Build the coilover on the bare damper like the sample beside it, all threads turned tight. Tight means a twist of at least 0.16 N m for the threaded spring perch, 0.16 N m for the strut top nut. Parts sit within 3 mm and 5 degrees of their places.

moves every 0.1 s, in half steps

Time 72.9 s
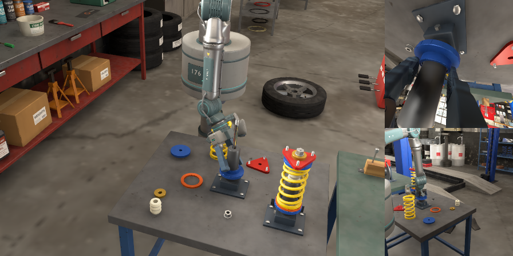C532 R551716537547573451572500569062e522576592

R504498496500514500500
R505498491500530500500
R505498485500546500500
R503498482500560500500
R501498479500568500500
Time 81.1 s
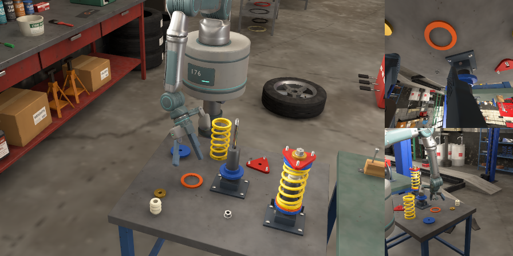C532 R512715544543577453583486554090e492576599

R501560537501484498500
R500536525502490501500
R501516514
R501502506
R502498501500500500500
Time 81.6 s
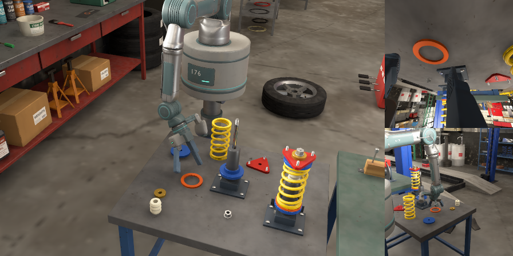C532 R512727551548577458577485562090e489585599

hold
hold
R503504499
R505512496
R509524494
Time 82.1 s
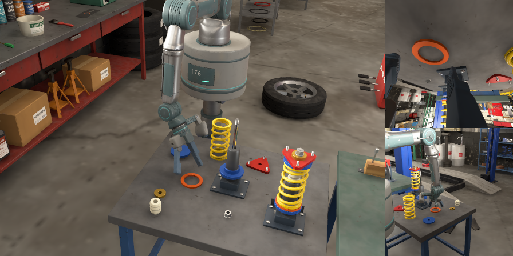C532 R512729550549577459577485562090e490587598

R510532492
R509536494
R507530493
R507522497
R506514499
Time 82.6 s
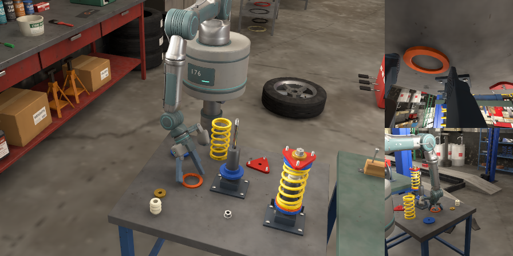C532 R514737548549577459577485562090e492596597

R501504498
R498498499500500500488
R498498499
hold
hold
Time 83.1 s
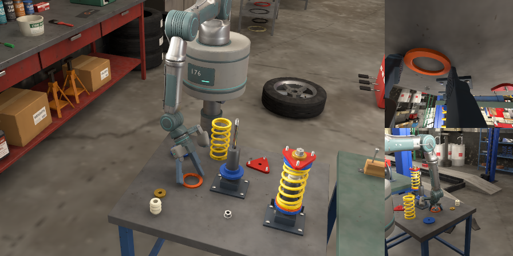C532 R514738547548577458577486562085e492596597

hold
hold
hold
R502492504499500497490
R502480504
R501458503
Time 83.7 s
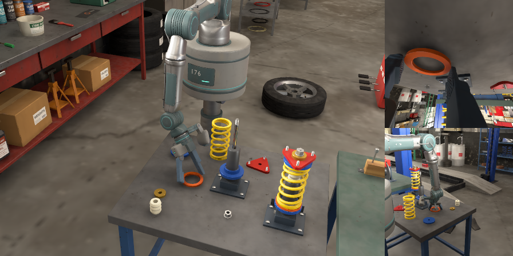C532 R514736547549577458577485562085e492595597

R501436503
R501416505
R503404507498500499500
R503396507
R503392507498500496500
